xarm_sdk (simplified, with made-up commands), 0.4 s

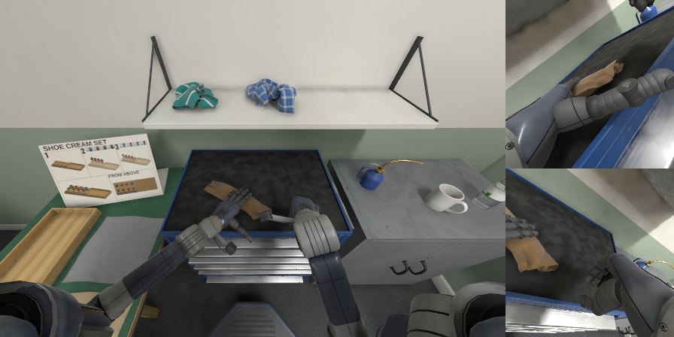R 381 -131 1037, 12 2 -99, 96 -27 11, 26, tips 15 26 125, 21 67 125, 4 67 125, -13 68 122, -27 70 109. L 448 58 926, 33 -24 -91, -80 43 -41, 96, tips 122 -1 32, 27 -144 96, 4 -153 102, -18 -146 96, -40 -125 83. Base. Head 0 46. Camera 112 1 1549, 70 0 -72, 0 -100 0
right.set_servo_cartesian([381.2, -130.8, 1036.5, 173.9, -2.8, 74.5])
right.set_gripper_position(230)
right.move_thumb(15.1, 25.9, 124.6)
right.move_index(20.9, 66.9, 125.4)
right.move_middle(4.2, 67.0, 125.4)
right.move_ring(-12.6, 68.0, 121.6)
right.move_little(-27.4, 69.7, 109.0)
left.set_servo_cartesian([448.1, 58.0, 926.3, -156.0, -3.1, -119.8])
left.set_gripper_position(850)
left.move_thumb(121.7, -1.1, 31.9)
left.move_index(27.1, -144.3, 96.2)
left.move_middle(4.3, -153.4, 102.1)
left.move_ring(-17.7, -145.9, 95.8)
left.move_little(-39.7, -124.7, 82.7)
base.move(0.0, 0.0, 0.0)
head.move(0.1, 45.7)

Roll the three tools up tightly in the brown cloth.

right.set_servo_cartesian([381.7, -130.9, 1036.4, 173.9, -2.8, 74.5])
right.set_gripper_position(233)
right.move_thumb(15.3, 25.9, 124.7)
right.move_index(20.9, 67.0, 125.4)
right.move_middle(3.4, 67.3, 125.6)
right.move_ring(-12.7, 68.2, 121.8)
right.move_little(-27.4, 69.9, 109.0)
left.set_servo_cartesian([458.1, 54.2, 920.8, -157.0, -3.5, -119.7])
left.move_thumb(121.5, -0.3, 31.8)
left.move_index(26.6, -143.1, 97.0)
left.move_middle(4.3, -153.2, 102.3)
left.move_ring(-17.9, -144.6, 97.3)
left.move_little(-39.8, -122.9, 85.0)
base.move(0.3, 0.0, 0.0)
